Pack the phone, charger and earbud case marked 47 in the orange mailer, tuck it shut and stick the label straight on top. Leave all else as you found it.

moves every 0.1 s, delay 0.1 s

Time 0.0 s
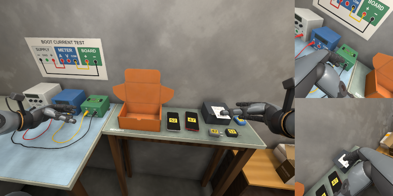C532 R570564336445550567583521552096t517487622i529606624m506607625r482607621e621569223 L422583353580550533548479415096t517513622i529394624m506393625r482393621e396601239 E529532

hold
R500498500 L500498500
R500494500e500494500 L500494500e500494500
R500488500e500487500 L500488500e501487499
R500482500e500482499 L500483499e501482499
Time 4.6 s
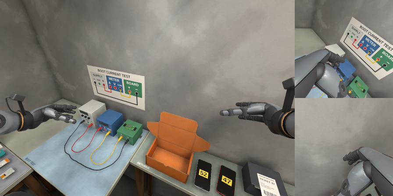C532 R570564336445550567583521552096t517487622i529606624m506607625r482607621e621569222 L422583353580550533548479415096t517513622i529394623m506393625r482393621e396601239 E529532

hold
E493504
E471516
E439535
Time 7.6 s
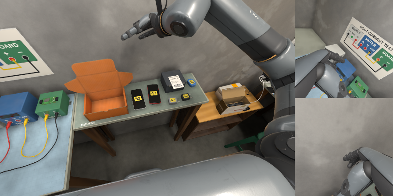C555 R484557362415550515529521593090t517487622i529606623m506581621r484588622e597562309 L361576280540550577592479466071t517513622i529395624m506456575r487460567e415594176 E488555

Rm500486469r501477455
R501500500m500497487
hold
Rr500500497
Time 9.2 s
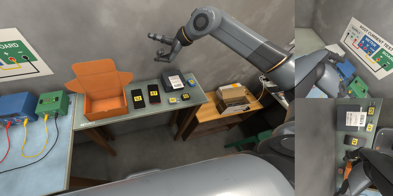C555 R507582373411523540516596479071t517487622i529605624m506544575r487540567e606565299 L361576280540549577592479466071t517513622i529395624m506456575r487460567e415594176 E488555

R551528512446542522500e510501486
R552525511448541521500e510501485
R551521510453539520500e509501486
R548517509458535518500e508500487
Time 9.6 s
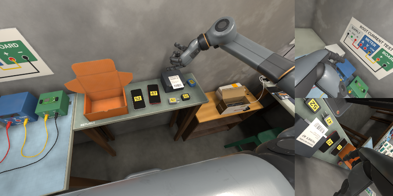C555 R530595379436543564455546424071t517487622i529605624m506544575r487540567e610566292 L361576280540549577592479466071t517513622i529395624m506456575r487460567e415594176 E488555

R543512507464530516500e506499490 L500500499
R537508506470525514500e505499491
R530507504478519511500e504499493
R521505503485513507500 L499500500
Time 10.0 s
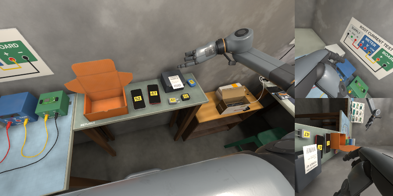C555 R551603383452566558416486447071t517487622i529605624m506544575r487540567e613566287 L361576280540550577592479466071t517513622i529395624m506456575r487460567e415594176 E488555

R511501502492507504500
hold
hold
R507511501500501499500t500501500i500497501 L503502505498496496500t500499500i500503501
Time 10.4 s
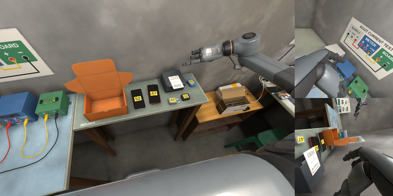C555 R555604384454570554413476457071t517487622i529605624m506544575r487540567e614566286 L361576280540550577592479466071t517513622i529395624m506456575r487460567e415594176 E488555

R516522502499501498500t500506502i499488502 L507504511495491491500t500494502i499512502
R524531503498501497500t500512502i498484501 L511506518492487487500t500488502i498516501
R525534504498502496500t500514501i499487500 L513507522490485485500t500486501i499513500
R522537503496504493500t500511500i500496500 L514508524490484483500t500489500i499510500
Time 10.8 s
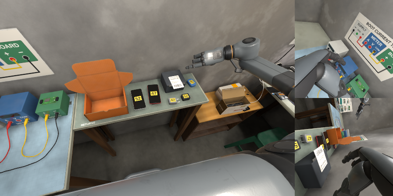C555 R562612385456572554412477458059t517493624i528593625m506544575r487540567e613568287 L363578284537550578592466478058t517507624i528407625m506456575r487460567e411590175 E488555

R518538502493505490500t500509499i500496500 L513508524490483482500t500491499i499511500
R514536501492506488500t500508501i499487500m500500499r500500499 L513509523489482482500t500489500i499512500
R511534501492507488500t500502500i500499500r500500501 L513509523489482482500t500487500i499511500
R506529501494505491500t500510500i499493500r500500499 L513508523489482482500t500489500i500505500
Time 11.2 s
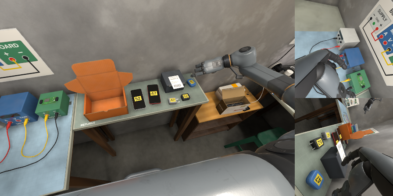C555 R571630385472583549406488468038t517508624i527581625m506544575r487540566e610571290 L370583295529555578579440512034t517490624i526423625m506456575r487460567e392578183 E488555

R502522500497503495500t500499500i501504500r500500501 L513508523489482482500t500496500i500501500
R501512499499501497500m500500501 L513508524489482482500t500494499i499511498m500500498r500500499
R501504499 L514508525490483482500t500501500i500501500m500500499r500500499
R501499500500500500500 L514509524490483482500t500497500i500499500r500501500
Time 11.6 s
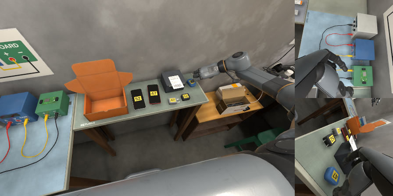C555 R572639385480586546404493472038t517509624i527583625m506544575r487540567e609572291 L375586304524560576557428539023t517482623i526429625m506456575r487460567e381570195 E488555

L514509523489483482500m500500501r500500501
R499500500 L514508523489482481500t500498500
L513508524490482482500
L513509524490483482500
